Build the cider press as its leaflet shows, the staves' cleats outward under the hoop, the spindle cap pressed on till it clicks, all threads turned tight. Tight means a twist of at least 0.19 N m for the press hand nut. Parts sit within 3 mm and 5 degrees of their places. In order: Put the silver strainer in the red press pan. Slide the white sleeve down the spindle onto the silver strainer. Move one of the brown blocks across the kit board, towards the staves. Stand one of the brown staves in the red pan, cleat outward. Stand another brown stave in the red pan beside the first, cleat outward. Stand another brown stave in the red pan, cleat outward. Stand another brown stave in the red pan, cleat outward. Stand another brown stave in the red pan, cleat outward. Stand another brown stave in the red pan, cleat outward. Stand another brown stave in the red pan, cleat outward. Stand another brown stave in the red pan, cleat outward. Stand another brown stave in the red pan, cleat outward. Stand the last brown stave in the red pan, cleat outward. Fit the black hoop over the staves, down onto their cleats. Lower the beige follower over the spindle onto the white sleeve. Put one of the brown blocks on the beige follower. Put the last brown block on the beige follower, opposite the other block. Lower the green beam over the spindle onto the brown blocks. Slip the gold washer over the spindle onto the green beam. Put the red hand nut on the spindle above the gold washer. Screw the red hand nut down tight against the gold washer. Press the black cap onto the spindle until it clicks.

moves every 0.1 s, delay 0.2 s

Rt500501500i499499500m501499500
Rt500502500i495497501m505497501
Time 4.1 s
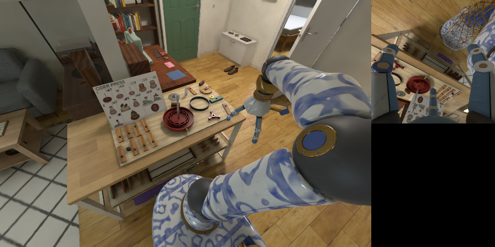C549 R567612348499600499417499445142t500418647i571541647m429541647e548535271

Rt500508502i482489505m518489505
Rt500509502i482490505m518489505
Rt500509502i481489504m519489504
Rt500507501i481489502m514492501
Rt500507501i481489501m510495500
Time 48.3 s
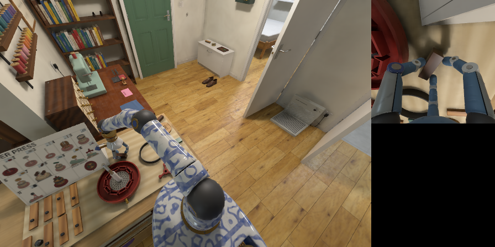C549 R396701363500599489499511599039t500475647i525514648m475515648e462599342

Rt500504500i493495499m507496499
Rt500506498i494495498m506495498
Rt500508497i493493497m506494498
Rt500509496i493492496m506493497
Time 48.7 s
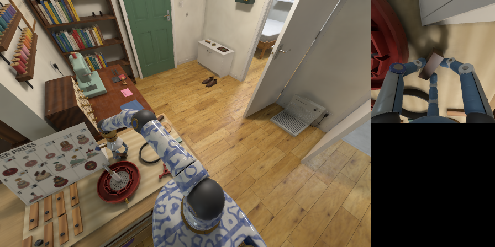C549 R396701363500599489499511599031t500475648i519512648m481512648e462599342

Rt500510495i493491496m506492497
R500498500t500511494i494491496m506491496
R500488500
R500477499
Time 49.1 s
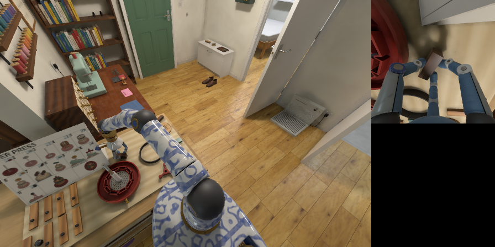C549 R396701363500599489499511599026t500475647i515510646m484511647e462599341

R498470493500501500500
R495469485500502500500e505478497
R490471471500503500500e499476491
R486474458499505500500e494474484
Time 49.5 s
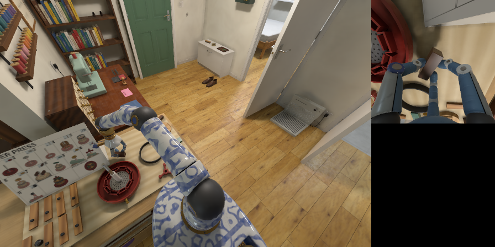C549 R396692361500599490500510599025t500475646i515510646m484510647e463591340

R482475448499506499500e490475478
R482475443500507499500e490476476
R484479440500508500500
R487485437499508500500
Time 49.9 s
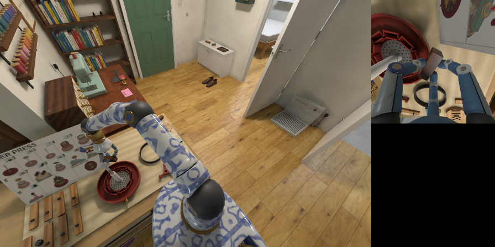C549 R391682346499599490506510599025t500475646i515510646m484510647e461583335

R492495436499508500500
R497504436499508500500
R504514437499508500500
R508521440500507500500
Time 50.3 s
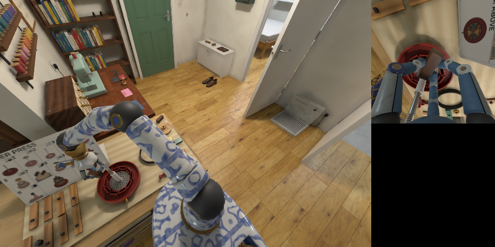C549 R385676316498600490519510598025t500475646i515510646m484510647e456572320

R511527442500507500500e486499475
R512529444499507500500
R512527451499506500500
R510525460500505500500
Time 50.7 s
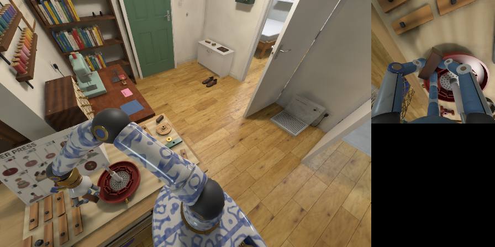C549 R389686291497600491530510595025t500475646i515510646m484510647e450571309

R507523474
R503522487499501500500
R501520496
R501518499
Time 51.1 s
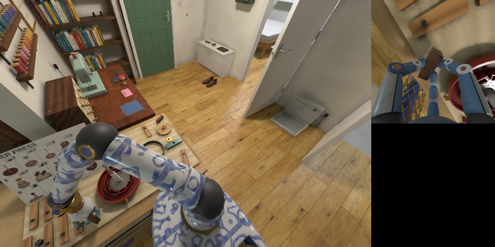C549 R392696277497600491536510593025t500475646i515510646m484510647e446573301

R500511500
R500504501
Rt500506500i505501502m496500501
Rt500506501i508501503m494500502
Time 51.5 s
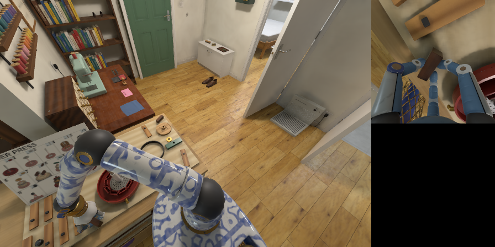C549 R392703276497599490536511593024t500474646i514509645m486509646e443578301

Rt500496501i505502500m494502500
Rt500495498i504502499
Ri504503499m496502499
Rt500495498i504503499m496503499
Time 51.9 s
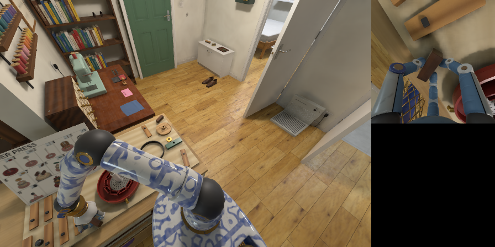C549 R392703276497599490536511593032t500472648i519511647m481511646e443578301

Ri505503500m495504500
Rt500498500i506503500m494504500
Rt500499501i507503501m494503501
Rt500500501
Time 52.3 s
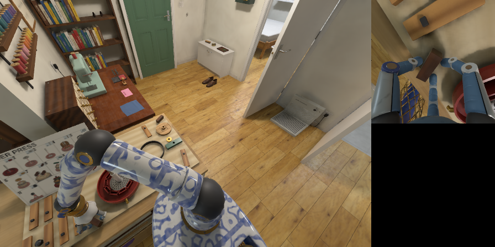C549 R392703276497599490536510593043t500466646i524514646m476514645e443578301

hold
hold
R500493500
R501486500
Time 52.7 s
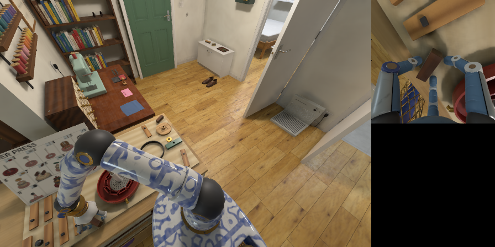C549 R392703276497599490536510593051t500466647i529517646m471517646e443578300

R501478500
R500475500e510484503
R500478500e509487504
R500483500e507490502
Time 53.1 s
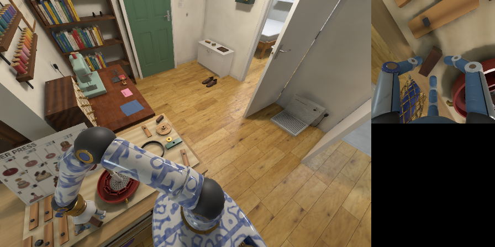C549 R392698276496599490536511593051t500466647i529517646m471517646e445574301

R500491500e503495501
Re501499501
hold
hold
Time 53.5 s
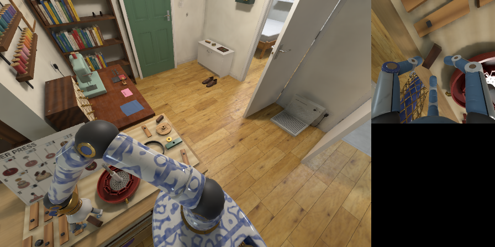C549 R392691276497599490536510593051t500466647i529517646m471517646e448570302

Rm499501500
Rt500493502i506504502m493504502
Rt500477504i518511504m484509503
Rt500463502i533519502m469518502
Rt500462498i533519498m468518499
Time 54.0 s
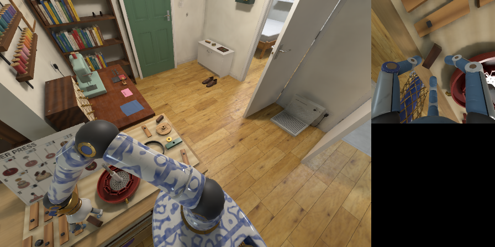C549 R392691276497599490536510593068t500457649i536521649m465521648e448570302

Ri521512496
Rt500488497i512507497m486508497
hold
hold
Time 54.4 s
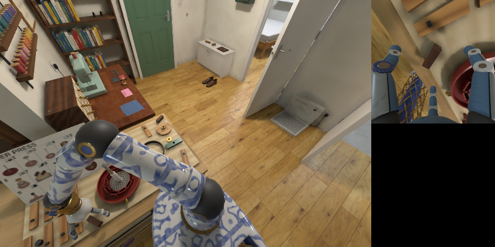C549 R392691276497599490536510593141t500420647i568539647m433539648e448570302

Rt500499500
R501499501t500505500i498499500m502499500
R504495507502500500500t500512500i493496500m507496500
R509490514503500499500t500511500i490494500m510494500
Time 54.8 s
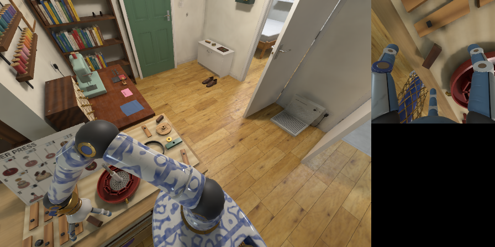C549 R392691276497599490536510593142t500419647i570541647m430541647e448570302

R514484521505500498500t500509499i491495499m509495499
R517480526506500498500t500506499i491495499m509495499
R515482524506500498500t500505500i491495500m510495500
R511487518504500498500t500505500i490494500m511494500
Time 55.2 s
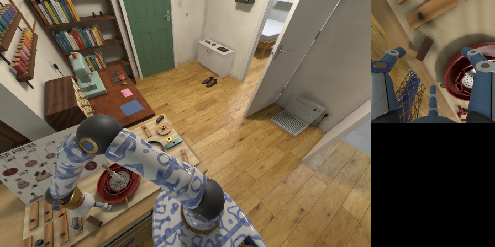C549 R398685284498600496536504593118t500433647i558534647m442534647e453563302

R505494509t500506500i490494500m511494500
R502498503t500507500i490494500m510494500
Rt500508500i490494500m510494500
Rt500508500i490494497m510494496
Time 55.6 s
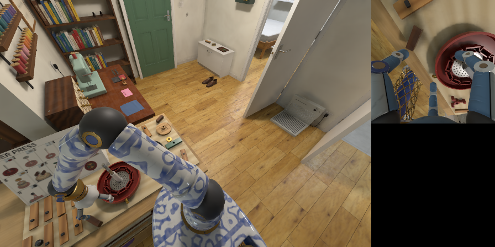C549 R400681289500600500536500593098t500439647i548528647m453527646e455560302

Rt500508500i490494493m510494492
Rt500508500i490494489m511494488
Rt500509499i489494489m511494490 B499503500
Rt500512493i490494493m510494494 B498507500
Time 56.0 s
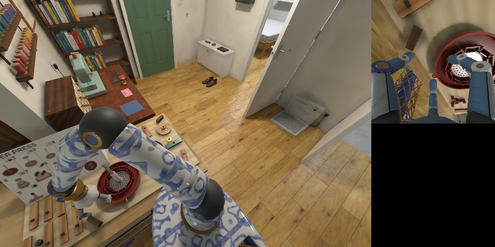C549 R400681289500600500536500593070t500449647i535520642m466520641e455560302

Rt500512490i491495497m509494498 B497511500
Rt500512488m505497499 B496516500
Rt500511492i495497499m505497499 B495521500
Rt500508496i496498500 B494525500
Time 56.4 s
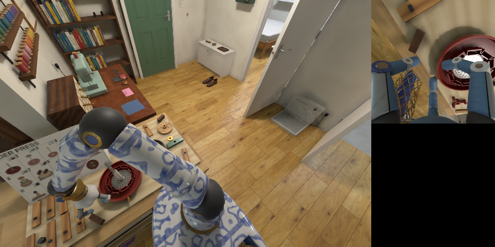C549 R400681289500600500536500593042t500464639i523513633m478512633e456560303

Rt500506499m502499500 B493528500
Rt500505500 B492531500
Rt500505500 B492535500
Rt500503499i498499498m501499499 B491538500
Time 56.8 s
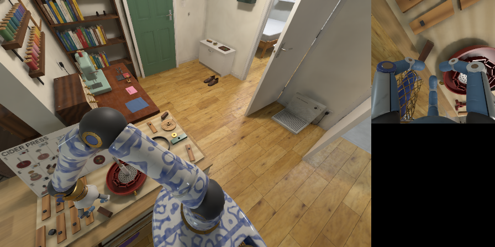C549 R400681289500600500536500593029t500474633i518511633m482511632e456560303

Rt500501500i500500499m501500500 B490541500
Rt500501500 B490542500
Ri501500501 B489544500
B489544500
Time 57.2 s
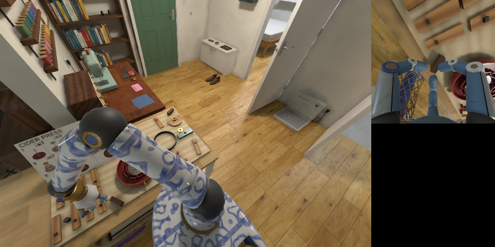C549 R400681289500600500536500593026t500478632i518510632m482510632e455560302

B489544500
Rm499500500 B489545500
B489545500
B489544500
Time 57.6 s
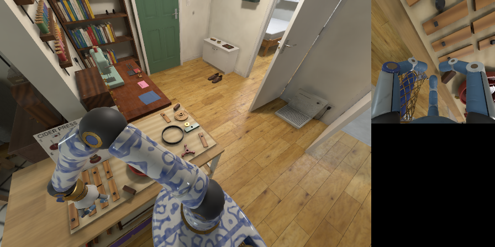C549 R400681289500600500536500593026t500479633i518510633m482511633e455560302

B489542500
B490539500
B491538500
B492535500
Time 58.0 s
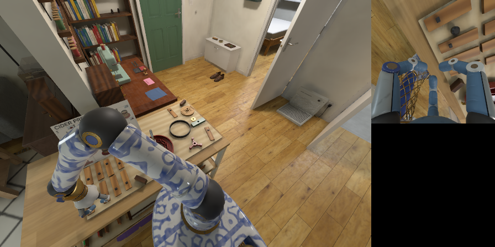C549 R400681289500600500536500593026t500479633i518510633m482511633e455560302

B492532500
B493529500
B494525500
B495521500
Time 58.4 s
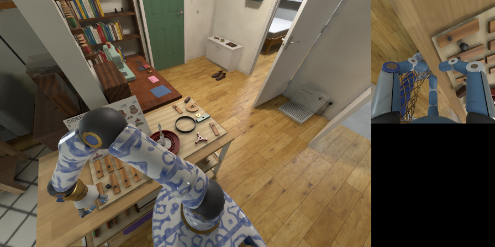C549 R400681290500600500536500593026t500479633i518510633m482511633e455560302

B496516500
B497512500
B498507500
hold
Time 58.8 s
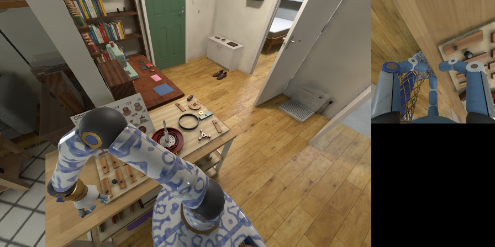C549 R400681289500600500536500593026t500479633i518510633m482511633e456560303

hold
hold
hold
R506502509500495500500
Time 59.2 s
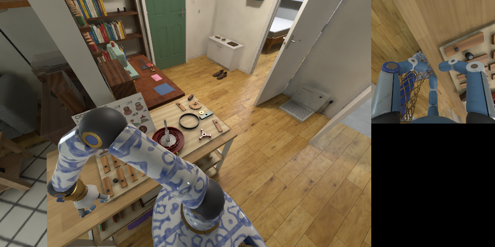C549 R400681289500600500536500593026t500479633i518510633m482511633e455560302

R513506520500489500500
R522510534500483500500
R529513544500477500500
R533514550501474500500
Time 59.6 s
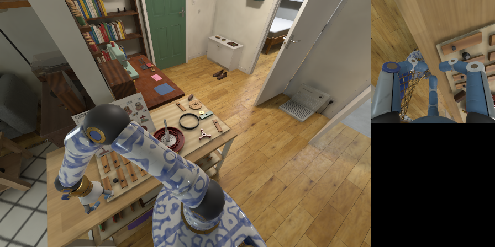C549 R406684297500600500522500597026t500479633i518510633m482511633e458560308

R535515553501472500500e522505539
R535516553500472500500
R535516553500472500500
R533515550501473499500
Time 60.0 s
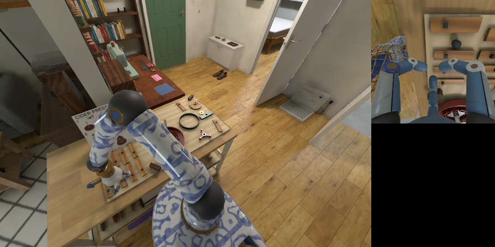C549 R420690319500600500482500598026t500479633i518510633m482511633e467561324

R531513546501475499500
R524511537501481500500
R517507525500487500500
R509504512500493500500
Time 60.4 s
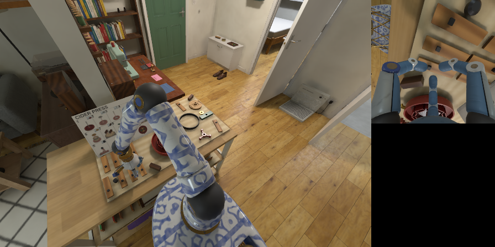C549 R432696337500600500449500586026t500479633i518510633m482511633e477565336

hold
R500500500
hold
hold
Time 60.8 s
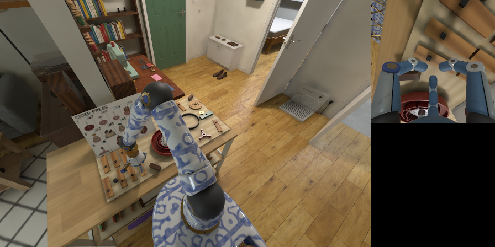C549 R435697341500600500444500583026t500479633i518510633m482511633e480566338

hold
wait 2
R501506498
R502513495e493507501
R503517494e490510500
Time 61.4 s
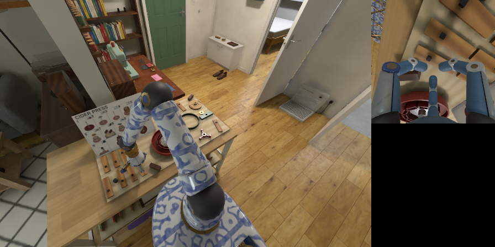C549 R435698340500600500444500583026t500479633i518510633m482511633e479567338

R503518494501500499500e488510499
R502515496e489509499
R501512498
R500507500
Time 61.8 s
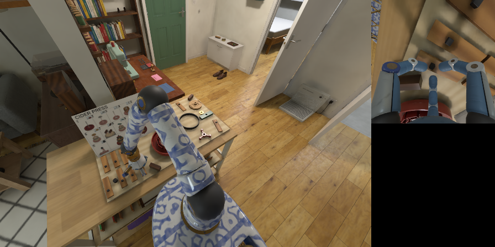C549 R436705338501600500444500583026t500479633i518510633m482511633e474571338

hold
hold
Rt500503500i497499500m502499500
Rt500505500i496498500m504498500
Ri496498500
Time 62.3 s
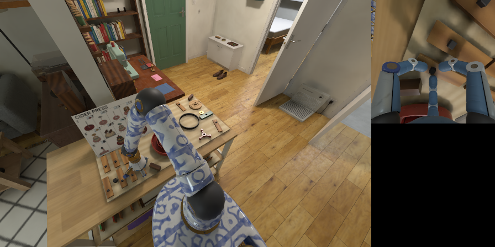C549 R436706338501600501444500583026t500479632i518510633m482511633e473572338

Rt500504500i496498500m504498500
Rt500503500i496498500m504498500
Rt500503500i496498500m504498500
Rt500504500i496498500m504497500
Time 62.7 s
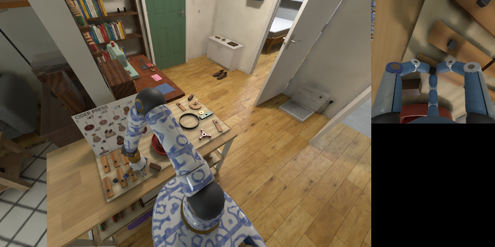C549 R436706338501600501444500583017t500484632i514508632m485509632e473572338

Rt500504500i501500500m500499500
Rt500500499i498499498m502499498
Rt500503497i493496495m506496495
Rt500505495i489494492m510494492
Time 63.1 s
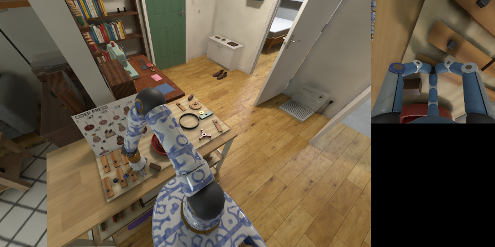C549 R436706338501600501444500583011t500488633i512507633m488507633e473572338

Rt500507496m510494493
R500498500t500506496
R500489500
R501480500500501501500
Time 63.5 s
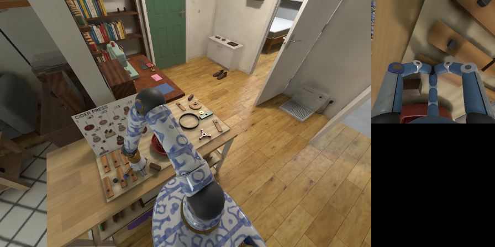C549 R436707338501600501444500583009t500488631i510506631m489506631e473572338

R503476501498504501500
R505478502496508501500
R508482503494515501500
R511486504491521502500
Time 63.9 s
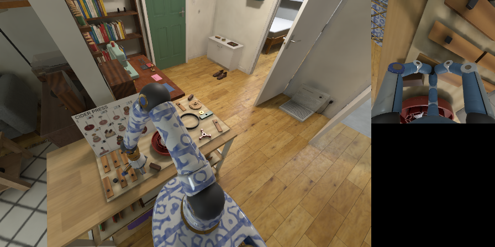C549 R437698338499600498449501586009t500488631i510506631m489506631e480566338

R515487505488525502500
R517487507487528501500
R519488507486529499500
R520492507486529498500e537507516
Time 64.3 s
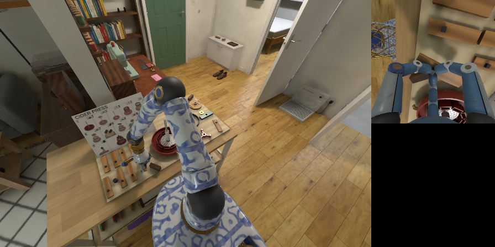C549 R442692340494599485482514597009t500488631i510506631m489506631e493564343

R520496507486527497500
R519499506486525497500
R515500504489519497500
R511500503493512497500
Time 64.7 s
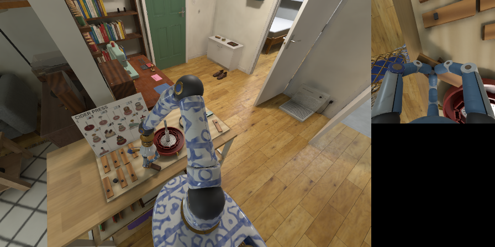C549 R450689342489594469522533592009t500488631i510506631m489506631e507567349

R506500502496506498500
hold
hold
hold
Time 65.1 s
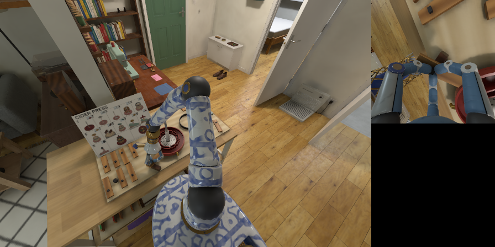C549 R453689343487592463533539586009t500488631i510506631m489506631e510569350

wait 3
R503508501
R505516502
R506520502
R505518501500500501500
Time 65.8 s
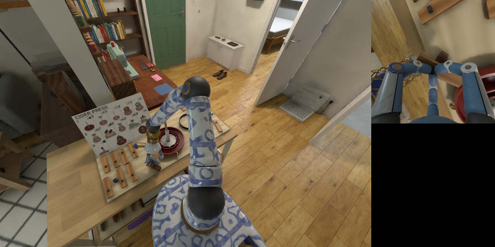C549 R453691343487592463533539586009t500488631i510506631m489506631e510570351

R504511500
hold
Ri491494494m510496494
hold
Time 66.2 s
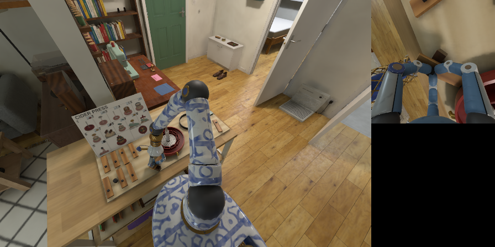C549 R456698343487592463533539586009t500488631i510506631m489506631e510574353

Rt500505497i493496495m508497495
Rt500502499i497499498m502499498
Rt500499500i500501500m499500500
Rt500498500i501501500m499500500
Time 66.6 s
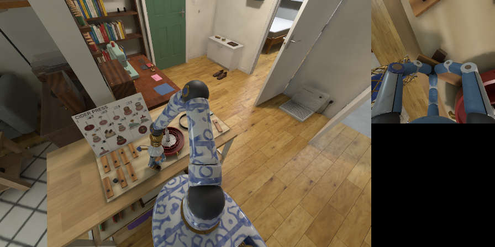C549 R456698343487592463533539586009t500488631i511506632m489507632e510574353

Rt500498500i501501500m499500500
Rt500497499i502501499m498501499
Rt500494500i506503499m495503499
Rt500491501i509505500m492505500
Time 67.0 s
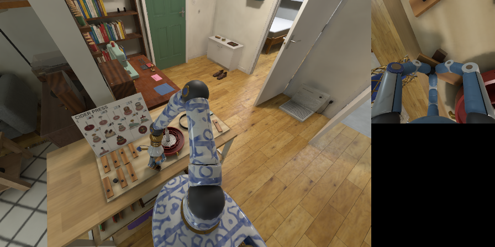C549 R456698343487592463533539586013t500485632i512507632m487507632e510574353

Rm493504501
Rt500495501i505503501
hold
hold
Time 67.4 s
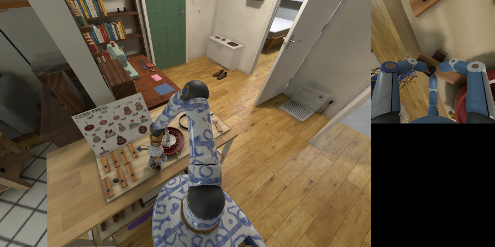C549 R456698343487592463533539586031t500477632i520512632m480511632e510574353

hold
hold
R500499500
hold
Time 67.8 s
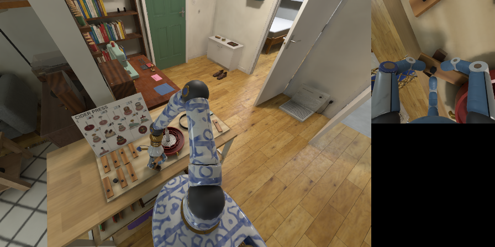C549 R456698343487592463533539586033t500475633i521513632m479512632e510574353

R500498501
R499492507
R499486512501499500500
R499485511502496501500
R499488507505492501500
